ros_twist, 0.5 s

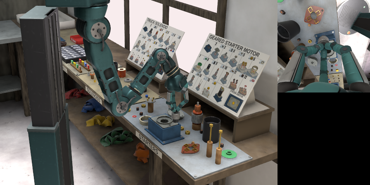R 400 137 175, 1 0 -100, -98 20 -1, 4, tips 0 -9 151, 10 6 151, -10 5 152. Base. Camera 340 -1473 951, -6 91 -40, 100 6 0

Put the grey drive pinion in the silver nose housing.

twist: {linear: {x: -0.086, y: 0.143, z: -0.040}, angular: {x: 0.00, y: 0.00, z: 0.07}}
gripper: {position: 0.012}
thumb: {thumb_x: 0.000, thumb_y: 0.000, thumb_z: 0.000}
index: {index_x: 0.000, index_y: 0.000, index_z: 0.000}
middle: {middle_x: 0.000, middle_y: 0.000, middle_z: 0.000}
cmd_vel: {linear: {x: 0.000, y: 0.000}, angular: {z: 0.000}}
